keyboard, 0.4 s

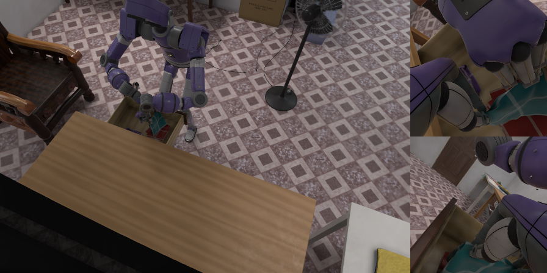R -290 1384 1019, 34 92 -20, 85 -40 -35, 0, tips 14 39 125, 17 51 126, 6 45 63, -10 43 55. L -324 1385 935, 30 93 -19, 86 -35 -36, 0, tips 15 -33 125, 17 -48 125, 6 -45 63, -10 -43 56. Base. Camera 2184, 1 86 52, 100 -1 0

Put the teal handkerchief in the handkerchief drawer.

R> a24 f22 w12 i1 j2 L> a24 f22 w13 i1 j1
